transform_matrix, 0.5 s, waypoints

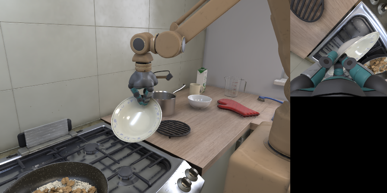R 518 152 223, 3 -7 -100, -28 96 -8, 0, tips 0 -14 121, 8 4 119, -7 4 119. Camera 11 700 478, 64 -70 -30, -73 -68 2
matrix: -0.959 -0.281 0.029 0.518 -0.282 0.956 -0.074 0.152 -0.007 -0.079 -0.997 0.223; gripper: 0.000; thumb: 0.000 -0.014 0.121; index: 0.008 0.004 0.119; middle: -0.007 0.004 0.119

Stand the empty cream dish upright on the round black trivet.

matrix: -0.996 0.078 0.043 0.513 0.089 0.916 0.392 -0.044 -0.009 0.395 -0.919 0.177; gripper: 0.020; thumb: 0.000 0.016 0.096; index: -0.020 -0.012 0.083; middle: 0.019 -0.012 0.083
